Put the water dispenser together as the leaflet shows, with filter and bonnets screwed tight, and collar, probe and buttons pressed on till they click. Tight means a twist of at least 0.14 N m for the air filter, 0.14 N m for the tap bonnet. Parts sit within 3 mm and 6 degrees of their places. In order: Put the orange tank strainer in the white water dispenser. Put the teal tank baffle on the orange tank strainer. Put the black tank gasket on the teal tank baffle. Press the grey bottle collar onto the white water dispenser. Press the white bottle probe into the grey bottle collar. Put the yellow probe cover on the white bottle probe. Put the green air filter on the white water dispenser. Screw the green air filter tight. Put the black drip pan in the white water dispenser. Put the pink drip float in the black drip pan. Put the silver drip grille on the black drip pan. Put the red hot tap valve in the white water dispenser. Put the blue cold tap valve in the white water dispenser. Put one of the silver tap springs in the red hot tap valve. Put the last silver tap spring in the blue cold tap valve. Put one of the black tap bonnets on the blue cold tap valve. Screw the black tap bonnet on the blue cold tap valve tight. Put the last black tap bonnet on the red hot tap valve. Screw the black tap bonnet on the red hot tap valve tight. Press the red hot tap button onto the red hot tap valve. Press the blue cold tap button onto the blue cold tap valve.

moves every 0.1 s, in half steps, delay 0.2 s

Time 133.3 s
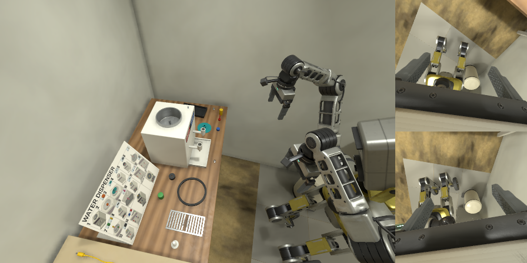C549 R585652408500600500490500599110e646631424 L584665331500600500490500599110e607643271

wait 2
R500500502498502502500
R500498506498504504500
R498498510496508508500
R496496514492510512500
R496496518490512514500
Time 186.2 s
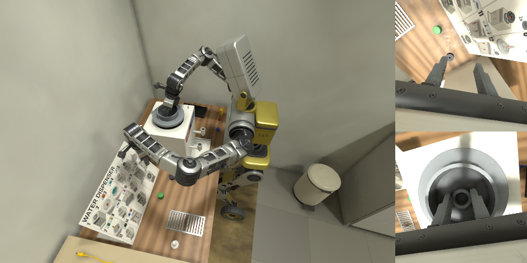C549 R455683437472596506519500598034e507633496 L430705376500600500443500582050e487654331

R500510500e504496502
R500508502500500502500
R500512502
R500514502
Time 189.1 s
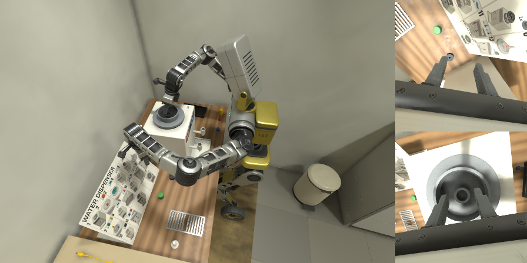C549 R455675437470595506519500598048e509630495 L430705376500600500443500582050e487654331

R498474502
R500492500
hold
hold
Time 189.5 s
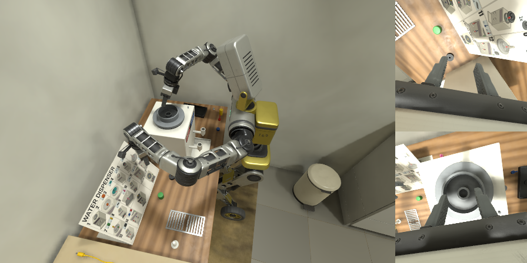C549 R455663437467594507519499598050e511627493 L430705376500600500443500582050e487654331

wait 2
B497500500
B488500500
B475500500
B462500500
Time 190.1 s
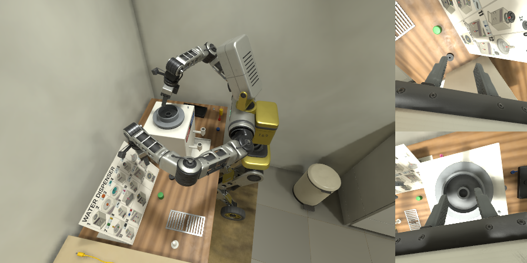C549 R455663437467594507519499598050e512627492 L431705376500600500443500582050e488654331

B452500500
B444500500
B440500500
B438500500
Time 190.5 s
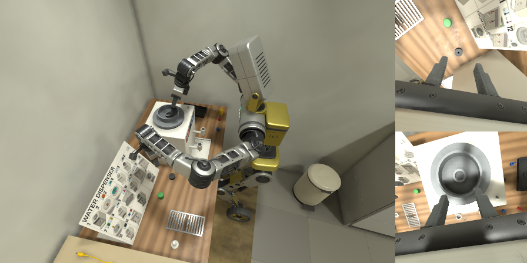C549 R470663434467594507519499598050e526627489 L446705373501600500443500582050e503654328

B440500500
B445500499
B452500499
B461500500
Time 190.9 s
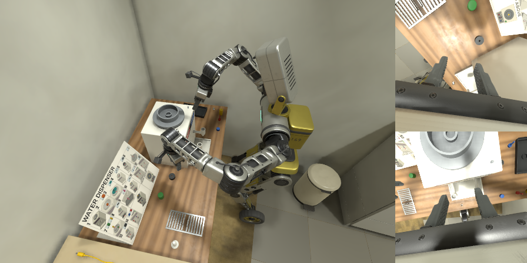C549 R497663429467594507519499598050e553627484 L472705367500600500443500582050e529654323

B473500500
B486500500
B497500503
B501500510
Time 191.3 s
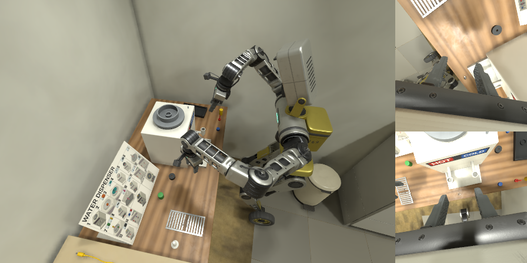C549 R515663426467594507519499598050e571627481 L490705364500600500443500582050e547654320

B501500521
L502500498 B500500532
L502500496 B499500543
R500500498 B499500552
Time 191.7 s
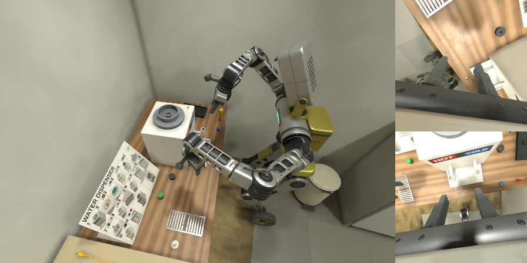C549 R514663421467594506515499599050e567627477 L493705358500600500439500579050e553654315

R500500498 B500500559
R500500498 B500500565
L500500500 B500500571
B500500575
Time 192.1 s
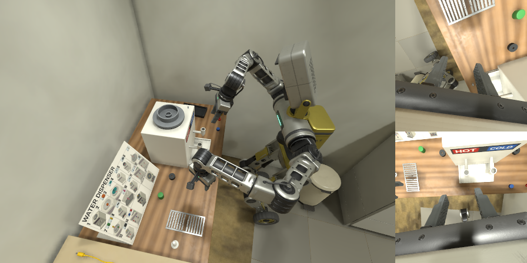C549 R515663404466594501500499600050e560627469 L502705339500600500429500570050e566654306

B500500576
R500500500 B500500576
B500500575
B500500572
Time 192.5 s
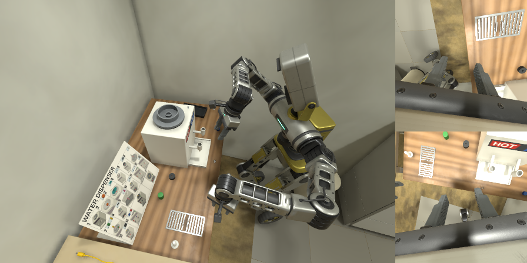C549 R520663379467594493478499598050e549627452 L522705313500600501415500552050e592654295

B500500568
B500500562
B500500554
B500500545
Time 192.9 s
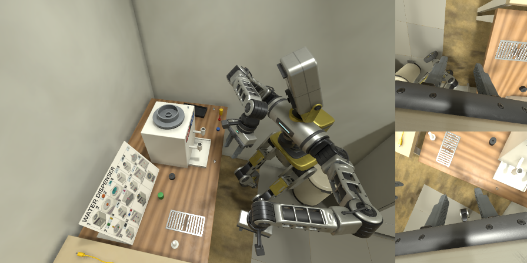C549 R530663356469594486457499590050e543627434 L548705292500600501405500532050e620654290

B500500536
B500500525
R498500502 L498500500 B500500514
L496500502 B502500505
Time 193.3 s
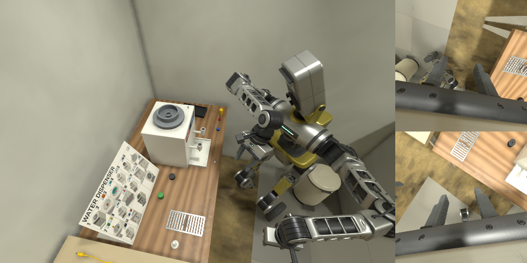C549 R540663341472594482443499582050e540627420 L567705281500600501401500517050e640654291

R498500502 B509500500
B522500499
L498502498 B535500500
B546500501
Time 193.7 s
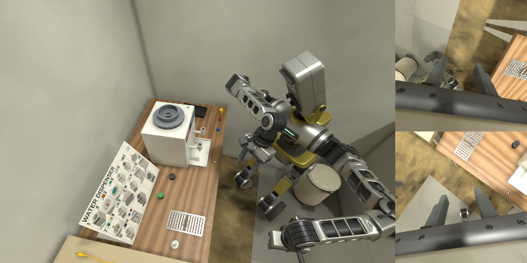C549 R540663340472594481442499581050e539627418 L568705280500600500401500515050e639654290

B554500501
B559500501
B561501501
B561501501
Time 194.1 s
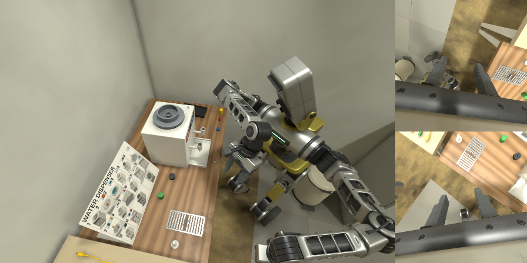C549 R525663328472594481442499581050e523627407 L552705268500600500401500515050e624654279

B557500501
B551499500
B543500500
B533500500
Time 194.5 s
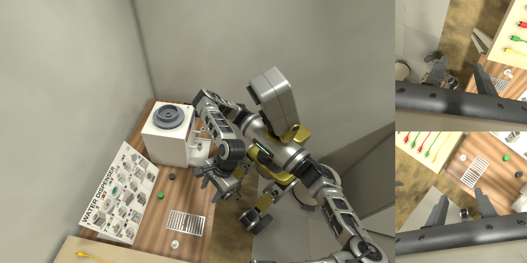C549 R503664312472594481442499581050e502627391 L531705252500600501401500515050e602654263

B520500501
B508500500
B500500494
B499500484
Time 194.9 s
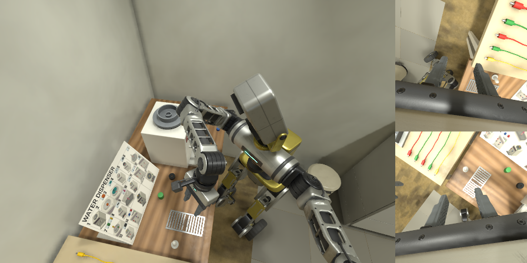C549 R490664303472594481442499581050e489627383 L518705243500600501401500515050e590654254

B500500473
L496500500 B500500463
R498500502 B500500454
R500500504498502500500 B501500445
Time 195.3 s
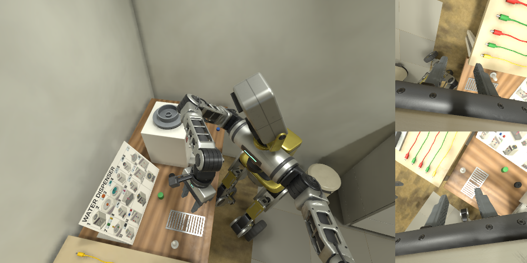C549 R486663309471594483447499585050e490627389 L510705247500600501402500521050e580654254

R498500502 B501500437
L498502502 B500500431
B500500427
B500500425
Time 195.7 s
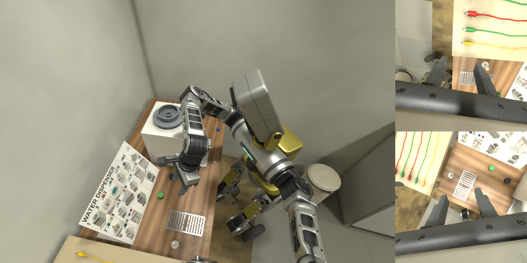C549 R477663323469594487461500592050e492627401 L491705259500600501406500535050e563653254

B500500423
B500500423
L500498500 B500500425
B500500429
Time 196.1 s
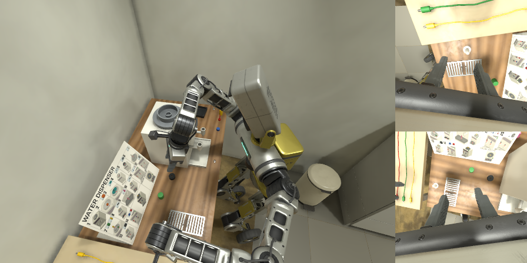C549 R467663348466594494483500599050e500627420 L466705282500600500417500556050e535654261

B500500435
B500500441
B500500449
B500500458
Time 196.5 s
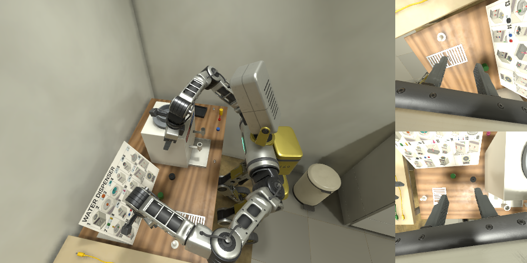C549 R463663373466594502505500600050e511627436 L448705308500600500431500573050e511653273

R500500498 L500500498 B500500467
B500500478
R500500498 L502500498 B500500489
L502500496
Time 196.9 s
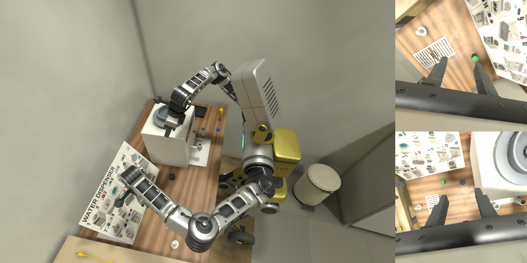C549 R464663388467594506519500598050e520627444 L440705326500600500442500581050e497653283

R500500498
hold
hold
R500500504 L502502498500498500490
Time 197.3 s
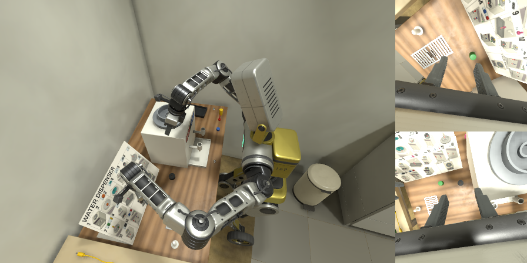C549 R464663390467594507520500598050e521627445 L439705328500600500443500582050e496654284

R504506526500504498500 L510518484496490506500
R506512556500508496500 L522536468492482512500
R510514586500512496500 L536554454486472516500
R516516606498514494500 L546566440482464518500
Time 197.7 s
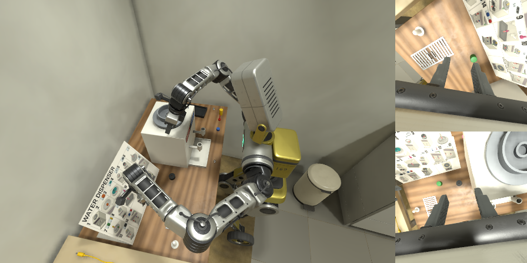C549 R464664394468594508523500597050e521627447 L441708326497600498439500579040e497654282

R520518614498516492500 L550570432480462518500
R522516614498518492500e538514580 L552570432478460518500
R522516612498518492500e542514574 L552570432476460516500
R522518612498520492500e542522572 L552572432476460514500
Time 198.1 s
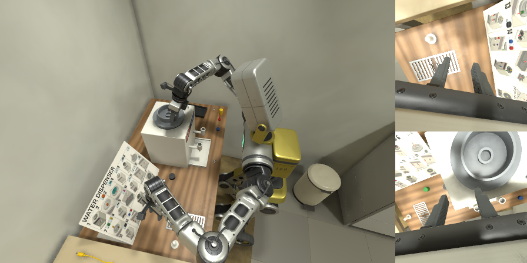C549 R468668417473596510533500594050e526630465 L451722312486597482420500560040e506660270

R520522614496520492500e540528566 L550576436476460512500e514540482
R518524612496520490500e540530560 L546578442474462508500e502548490
R516528610496522490500e538532554 L536568456478468506500
R514536610496524490500e536534548 L524552472484476504500
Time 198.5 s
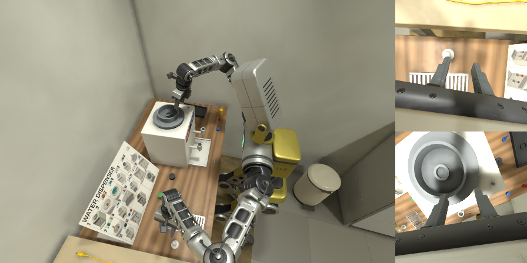C549 R472672442480597510547500588050e535635481 L462739298486590460406500533040e511667264

R512542608494526492500 L510528486490488502500
R508546604494526492500
R502554600494526490500 L502500500
R498562594492528490500
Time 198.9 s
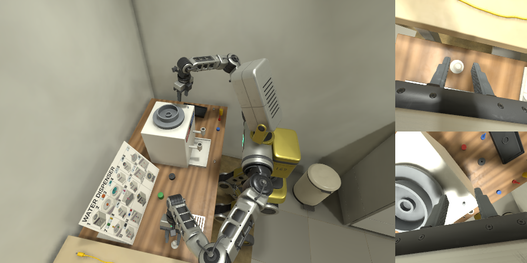C549 R475681467489599509563500578050e543643492 L466748293490585448402500520040e509672266

R492570590492528492500
R490572582492528492500e500530512
R488564564492524494500e492518504
R490548544494518496500e490518502
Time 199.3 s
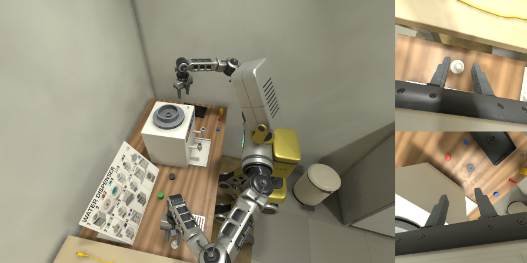C549 R475695487497600504578500563050e546651498 L467748293490585449402500520040e509672266

R494526522
hold
hold
hold
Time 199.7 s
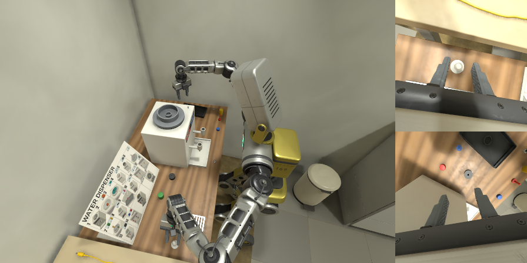C549 R473704496501600500584499554050e544655499 L467748293490585449402500520040e509672266

hold
hold
L500514500
L502528500
L502536500500498500500e494524502
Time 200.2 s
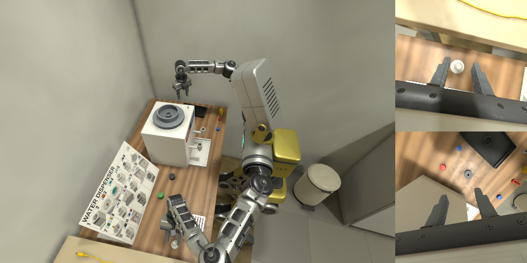C549 R473704495500600500584500555050e544655499 L467748293490585449402500520040e509672266

L500536500
L500536498
L500534500
L500528500
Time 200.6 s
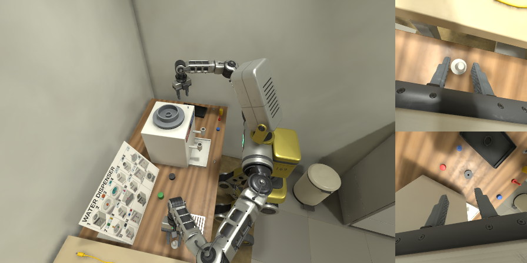C549 R473704495500600500584500555050e544655499 L467756293490585448402500519040e507676267

L500520500
L500510502
hold
L500500500
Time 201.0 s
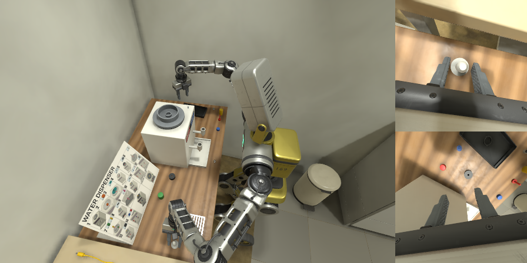C549 R473704495500600500584500555050e544655499 L467762293490585448402500519040e505678268

L500500500500500500460
hold
hold
hold
hold
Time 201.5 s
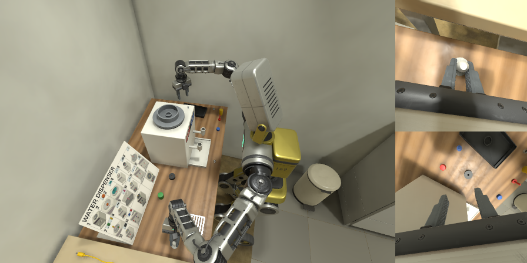C549 R473704495500600500584500555050e544655499 L467762293490585448402500519017e505678268

hold
L498484500
L496466504500502500500
L484448526500510502500
L472434550498520502500
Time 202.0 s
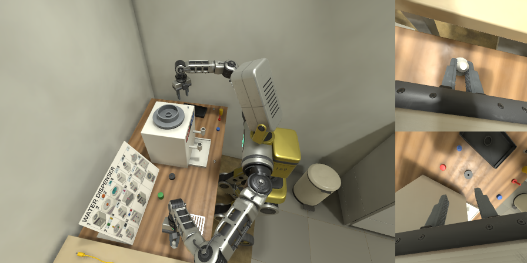C549 R473704495500600500584500555050e544655499 L467759293490585449402500519017e506678268

L472424570496524500500
L480420580494526500500e462464538
L486420584494528502500e462460542
L490422584496530502500e466462544
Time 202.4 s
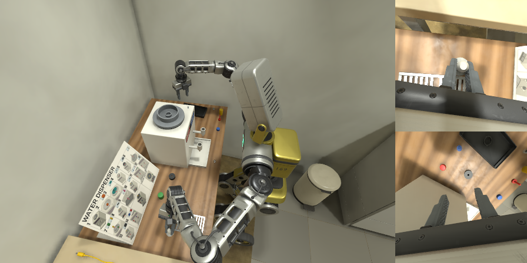C549 R473704495500600500584499555050e544655499 L461744305482584449406500534017e502674271

L492422586498530502500
L494422586496530502500
L496424588496532500500
L496424590498532500500e482438560
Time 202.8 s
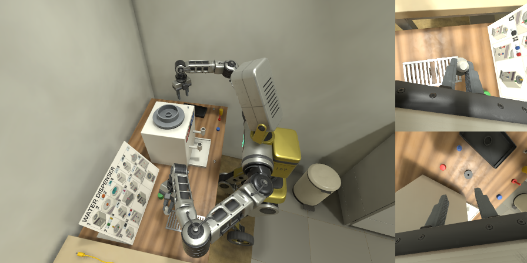C549 R473704495500600500584499555050e544655499 L459726324469582453416499554017e494665281

L496424592500532502500e490430558
L498426592500534502500
L500428592500536500500
L500430594500536500500
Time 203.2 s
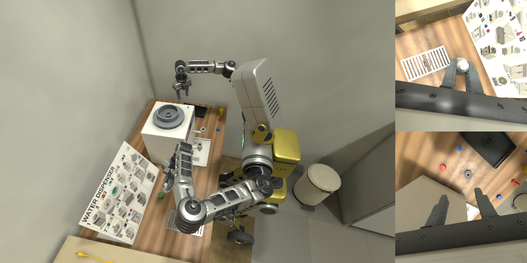C549 R473704495500600500584500555050e544655499 L459709344457581461432500574017e490653294

L500430596500538500500
L500432598500540500500
L500434600500540500500
L502436602502542500500
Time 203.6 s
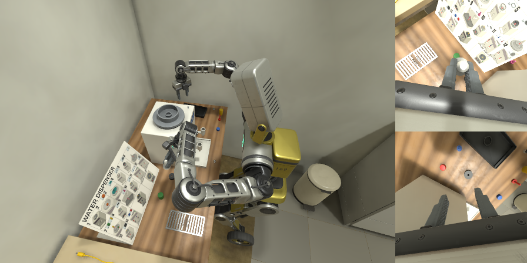C549 R473704495500600500584500555050e544655499 L459694365448581474456500590017e489644306

L502438604502544498500
L502442606500544498500
L500448608500544498500e508482562
L500452610502546498500
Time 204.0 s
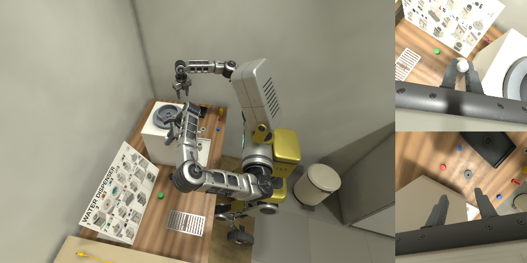C549 R473704495500600500584499555050e544655499 L459680388443582492487500599017e489639319

L498460614502546498500
L494474618500546496500
L490494618498548496500
L486512612500548498500
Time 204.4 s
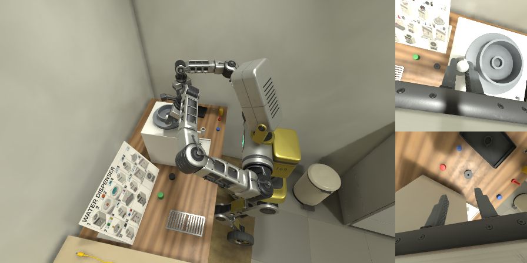C549 R473704495500600500584499555050e544655499 L459670413446584512522500598017e491636333

L484526588500540498500
L484534558500528498500
L488524528500516500500
hold
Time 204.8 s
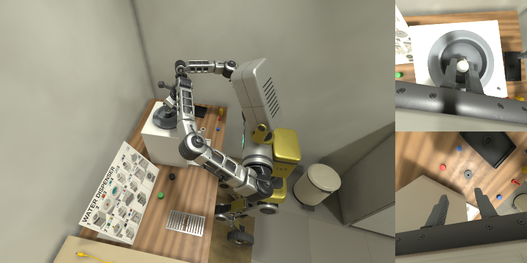C549 R473704495500600500584500555050e544655499 L456673435455585527552500586017e492642350

L500502500
hold
hold
hold
L500502500
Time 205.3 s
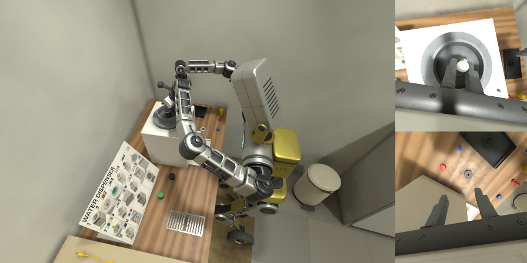C549 R473704495500600500584500555050e544655499 L455675437456585529556500583017e491645352

L500506500502500500500
L500510500
L498510498
L500510498
L500510500
